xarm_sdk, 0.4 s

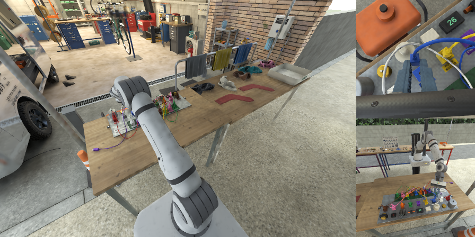R 843 -11 116, 51 -27 -82, -53 -84 -5, 12. Base. Camera -7 106 708, 60 -39 -70, -54 -84 0
arm.set_servo_cartesian([842.5, -11.1, 116.3, -176.6, -35.1, -34.2])
arm.set_gripper_position(96)
base.move(0.0, 0.0, 0.0)

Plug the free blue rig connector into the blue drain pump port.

arm.set_servo_cartesian([836.2, -10.7, 78.2, -179.3, -37.9, -29.9])
arm.set_gripper_position(0)
